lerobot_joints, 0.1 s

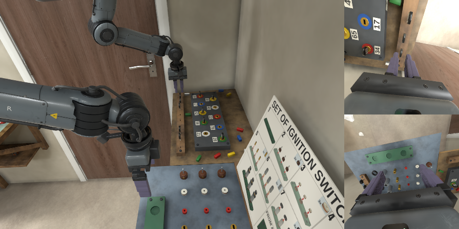R joints -58 15 -7 128 -6 -69 22, 90 -236 185, 0 0 -100, 0 100 0, 94. L joints -28 0 33 91 -34 -62 90, 169 416 61, 0 0 -100, -100 0 0, 21. Torso joints 757. Base. Camera 211 -603 652, -8 80 -59, 99 2 -10
{"right_j1.pos": -57.7, "right_j2.pos": 15.4, "right_j3.pos": -7.1, "right_j4.pos": 127.9, "right_j5.pos": -5.7, "right_j6.pos": -68.8, "right_j7.pos": 22.2, "right_grip.pos": 100, "left_j1.pos": -27.9, "left_j2.pos": -0.2, "left_j3.pos": 33.4, "left_j4.pos": 90.5, "left_j5.pos": -34.0, "left_j6.pos": -62.4, "left_j7.pos": 90.4, "left_grip.pos": 22, "t1.pos": 757.2, "forward.pos": 0.0, "left.pos": 0.0, "turn_left.pos": 0.0}

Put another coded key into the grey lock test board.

{"right_j1.pos": -57.7, "right_j2.pos": 15.5, "right_j3.pos": -7.2, "right_j4.pos": 127.9, "right_j5.pos": -5.7, "right_j6.pos": -68.8, "right_j7.pos": 22.2, "right_grip.pos": 100, "left_j1.pos": -27.9, "left_j2.pos": -0.1, "left_j3.pos": 33.2, "left_j4.pos": 90.3, "left_j5.pos": -33.7, "left_j6.pos": -62.2, "left_j7.pos": 90.3, "left_grip.pos": 22, "t1.pos": 757.2, "forward.pos": -0.3, "left.pos": 0.0, "turn_left.pos": 0.0}
